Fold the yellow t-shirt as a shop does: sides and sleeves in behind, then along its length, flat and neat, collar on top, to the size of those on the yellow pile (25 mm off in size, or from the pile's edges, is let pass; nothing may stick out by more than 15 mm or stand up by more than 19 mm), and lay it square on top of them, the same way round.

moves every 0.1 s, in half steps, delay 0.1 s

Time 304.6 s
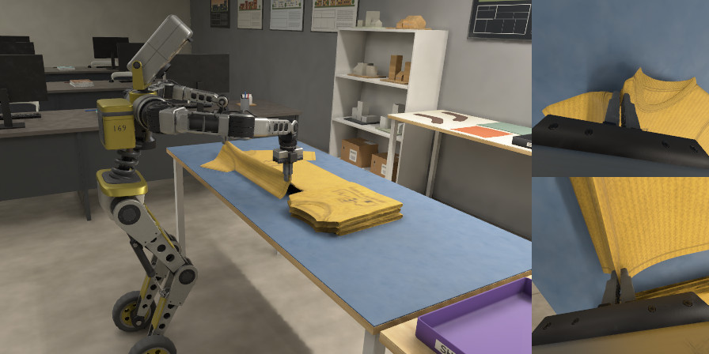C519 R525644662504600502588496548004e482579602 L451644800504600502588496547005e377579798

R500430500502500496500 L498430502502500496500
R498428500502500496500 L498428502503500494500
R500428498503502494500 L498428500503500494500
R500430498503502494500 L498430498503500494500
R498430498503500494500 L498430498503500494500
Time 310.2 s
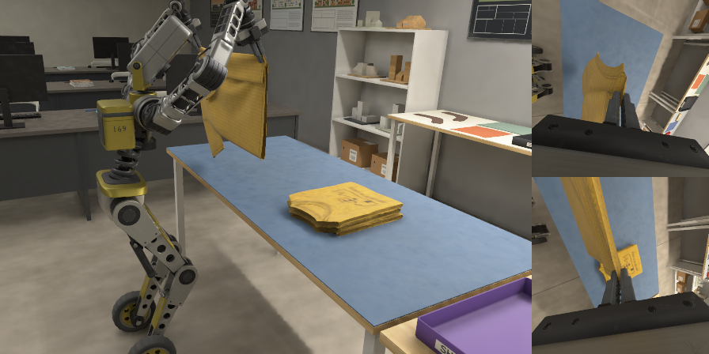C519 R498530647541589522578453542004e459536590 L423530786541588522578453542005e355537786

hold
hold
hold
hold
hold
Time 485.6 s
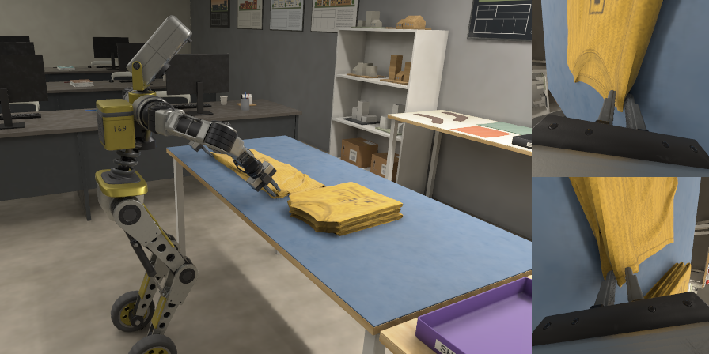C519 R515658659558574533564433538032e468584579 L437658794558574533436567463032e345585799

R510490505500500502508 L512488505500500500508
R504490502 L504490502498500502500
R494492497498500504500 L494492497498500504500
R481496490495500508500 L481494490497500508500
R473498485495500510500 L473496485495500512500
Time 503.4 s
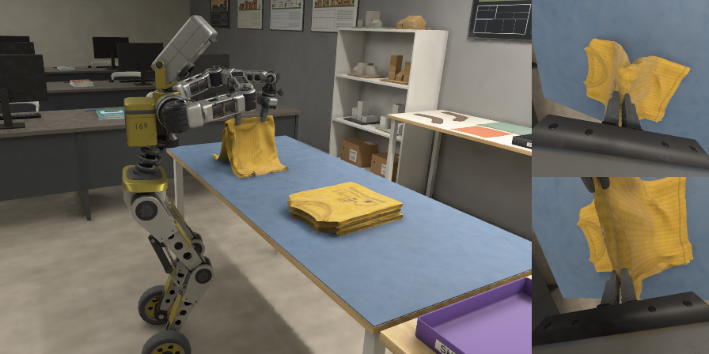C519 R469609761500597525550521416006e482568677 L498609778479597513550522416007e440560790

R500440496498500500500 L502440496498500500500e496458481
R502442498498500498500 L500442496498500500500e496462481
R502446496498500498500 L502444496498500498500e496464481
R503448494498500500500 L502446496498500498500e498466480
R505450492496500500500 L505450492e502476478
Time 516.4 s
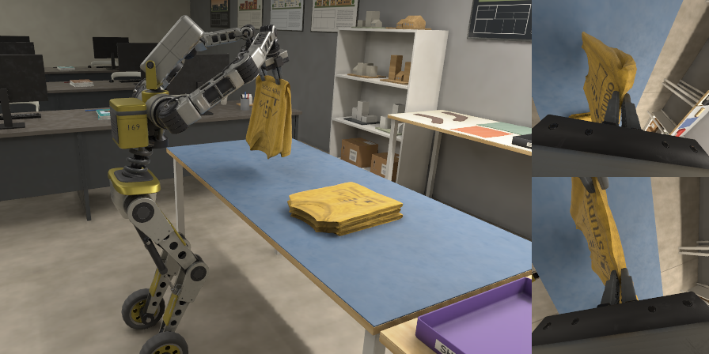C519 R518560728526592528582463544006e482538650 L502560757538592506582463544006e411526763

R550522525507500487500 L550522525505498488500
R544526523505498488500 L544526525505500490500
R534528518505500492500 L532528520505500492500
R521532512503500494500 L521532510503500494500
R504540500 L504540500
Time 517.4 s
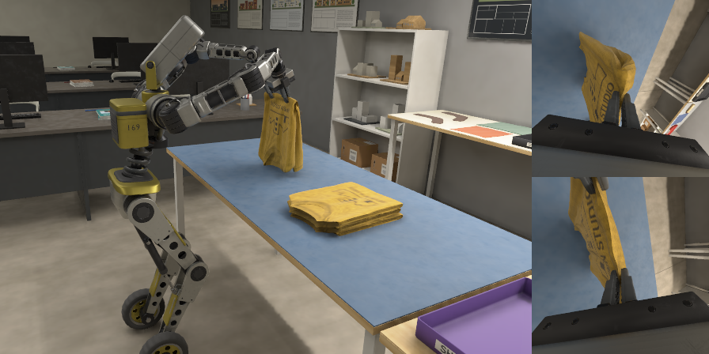C519 R525580732534588532579455542006e488547648 L510580761545589511579455542006e414531766

R460534480498500504500 L460534480498500504500e478494520
R458532477498500504500 L458530477498500504500
R458530477498500504500 L458528477498500504500
R460530478497500506500 L458530477498500504500
R462528480 L462528480498500504500
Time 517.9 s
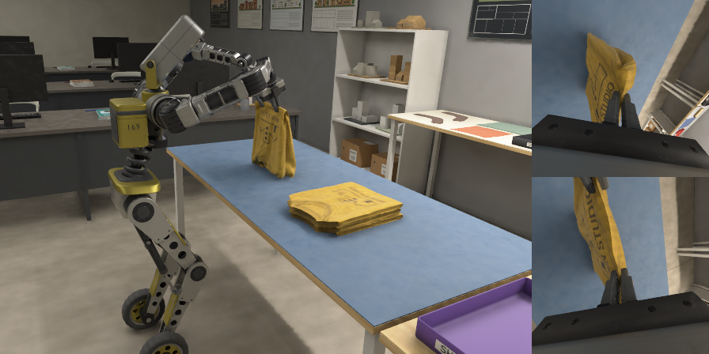C519 R515589727531590530580458543006e490548639 L499589756542590509580458543006e408530772

R464528480498500504500 L464528482498500504500
R466528482 L466526482500500504500
R468526482498500504500 L466526482500500504500
R470524483 L468524482
R470524483498500502500 L470524483498500502500
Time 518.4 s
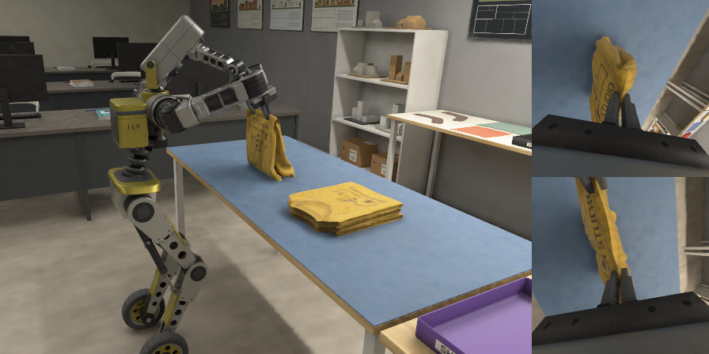C519 R505597721528592529582462543006e491550634 L489597750539592508581461544006e404528773

R469522485498500502500 L469522485498500504500
R471520485498500504500 L471520485
R473518485 L473518485500500502500
R475518485 L475518487498500502500
R477516488500500502500 L477516488498500502500
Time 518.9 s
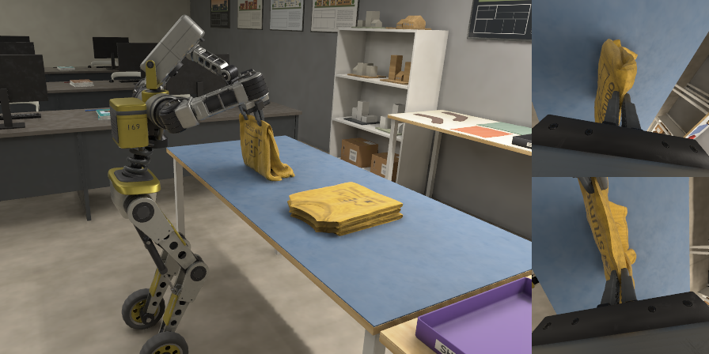C519 R497602717526593528582464544006e491551631 L482602746538592507582464544006e401526773

R479514490e497496492 L479514490
R479512490 L481514490500500502500
R481512490498498502500 L481512490
R485512492 L483510490500500502500
R489510493 L487508493
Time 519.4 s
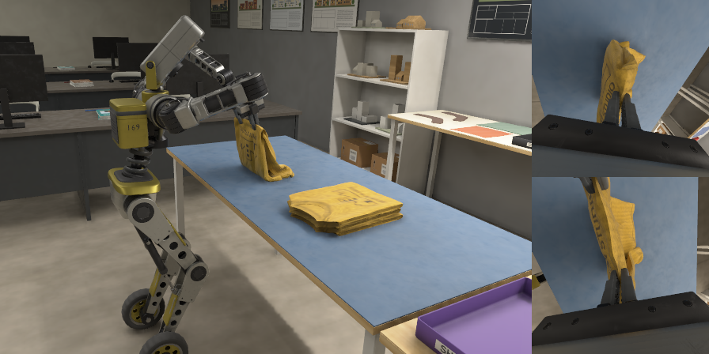C519 R492606714524593527583466545006e491551629 L476606743536593506583465544006e399526773

R492504495 L492506497
hold
L500500500
hold
R500500500
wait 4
R502500502 L502500500
R504500502 L504500502 B498500500
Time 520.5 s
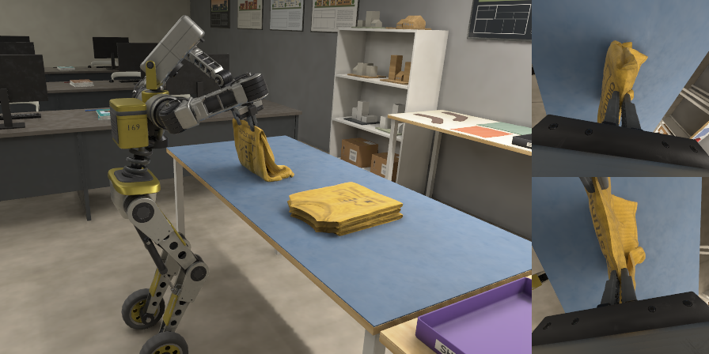C519 R491607713524593527583466545006e491551628 L475607743536593506583466544006e399525773

R506500503 L506500503 B497500500
R508498503 L508498505 B496500500
R510498505 L510498505 B494500500
R511500507 L511500507 B493500500
R513500507 L513500507 B492500500
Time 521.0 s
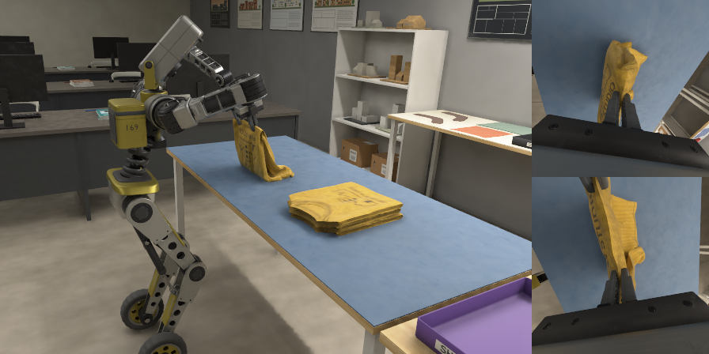C519 R491607714524593527583466545006e490552628 L475607743536593505583466544006e398526773

R515500508 L517500508 B491500500
R517500510 L517500508 B490500500
R519498510 L519498510 B489500500
R521500510 L521498512 B489500500
R523500512 L523500512 B488500500
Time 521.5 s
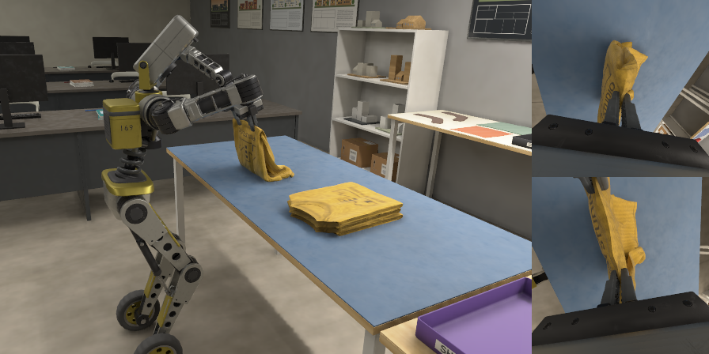C519 R491607714524593527583466545006e486552627 L475607743536593506583466544006e397528771

R525500513 L525500513 B487500500
R525498513 L525500513 B486500500
R525498513 L525500513 B485500500
R527500515 L527498515 B484500500
R529500515 L529498515 B484500500
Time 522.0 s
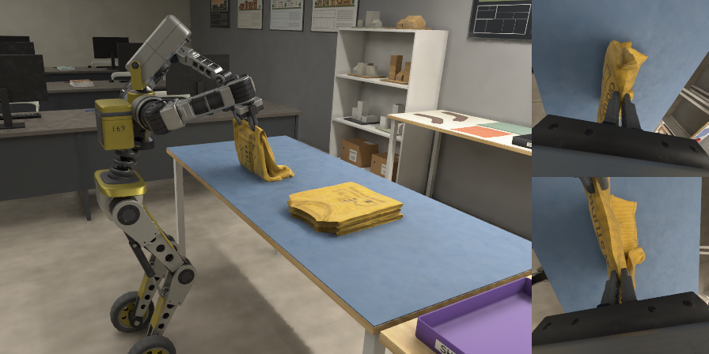C519 R491607714524593527583466545006e480554627 L475607743536593506583466544006e394531768

R529500515 L531500515 B484500500
R529500515 L531500515 B484500500
R531500515 L529500515 B483500500
R531498515 L529500515 B483500500
R529498515 L531498515 B483500500
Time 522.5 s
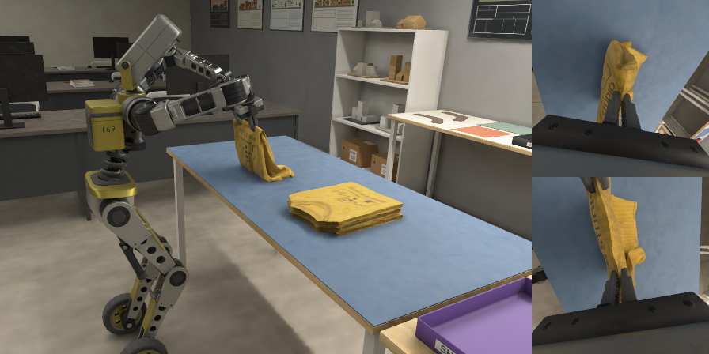C519 R491607714524593527583466545006e472556627 L475607743535593505583466544006e391535763

R528500517 L530500517 B483500500
R530502517 L530500517 B483500500
R531500515 L529500515 B484500499
R529498515 L529498513 B484500499
R527498513 L529500515 B484500500
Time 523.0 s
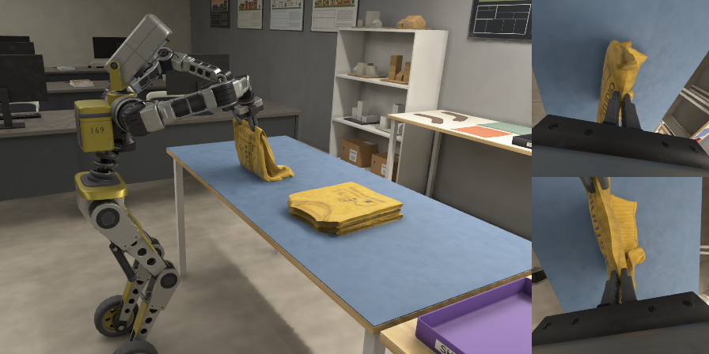C519 R491607714524593527583466545006e464558628 L475607743536593505583466544006e388540758

R525500513 L527500515 B485500501
R527500515 L525500515 B486500500
R527500515 L525500513 B486500500
R525500513 L525500511 B486500500
R521498510 L523498510 B487500500
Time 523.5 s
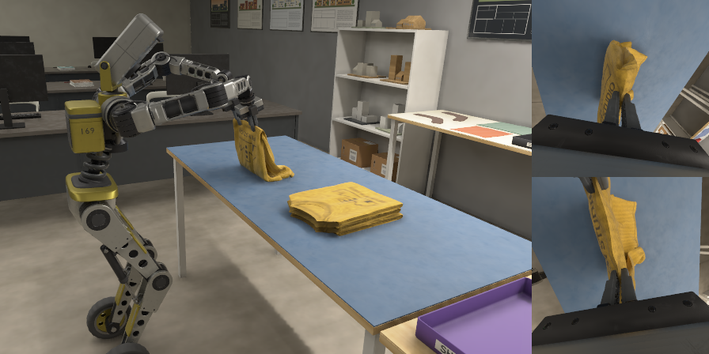C519 R491607714524593527583466545006e456560630 L475607743535593505583466544006e386544753

R521500510 L521500512 B489500500
R519500510 L519500510 B490500500
R517500510 L517500510 B490500500
R513498507 L515498510 B491500500
R511500507 L513500507 B492500500
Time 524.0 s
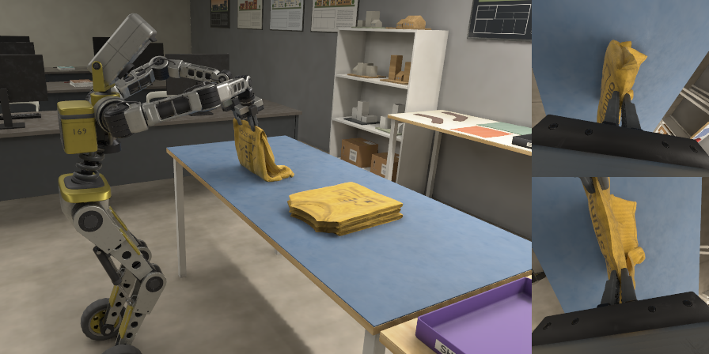C519 R491607714524593527583466545006e450561633 L475607743535593505583466544006e384548748

R513502505 L513500505 B494500500
R510500505 L510500505 B495500500
R508498505 L506500505 B496500500
L504500502 B497500500
R504500500 L504500500
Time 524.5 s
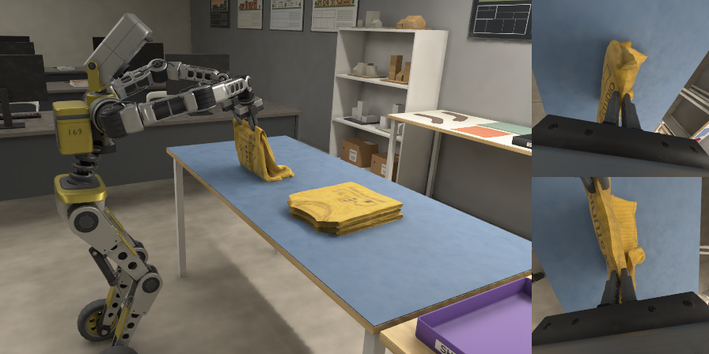C519 R491607714524593527583466545006e446562635 L475607743536593505583466544006e384551744

R502500500
hold
hold
hold
R500500500
R498502500 L498502500
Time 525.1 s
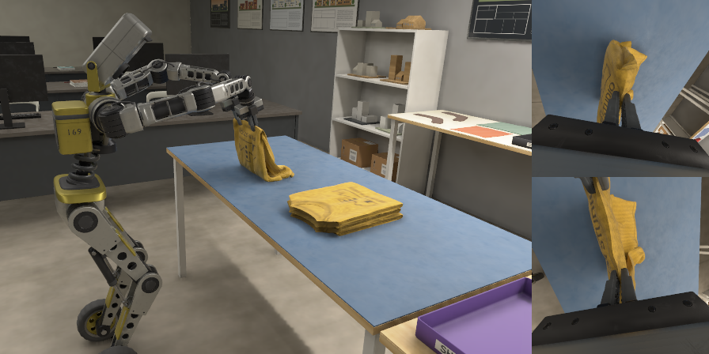C519 R491607714524593527583466545006e445562635 L475607743536593505583466544006e384551744

R494506495 L494506497500498498500
R489512493502500498500 L488510495
R483516490502500496500 L483514490502500496500
R481518490 L479518490
R479520488502500496500 L477520488500500496500
